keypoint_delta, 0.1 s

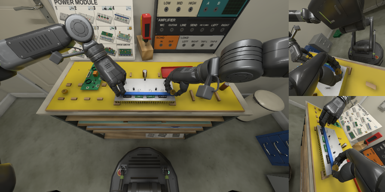R 122 335 236, 0 100 0, -73 0 68, 17, tips 14 31 125, 23 62 125, 6 64 126, -10 43 56, -22 42 51. L -119 335 238, 1 100 0, -74 1 68, 16, tips 16 -31 125, 23 -62 125, 6 -63 126, -10 -43 56, -22 -42 51. Base. Head 0 45. Camera 411, 0 84 54, 100 0 0

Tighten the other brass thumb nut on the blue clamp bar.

R500500501484500505516500492t501510497i499497499m500494498r500500500l500500500 L501500501515500492484500505t499488496i499506499m500506498r500500500l501500500 B500500500
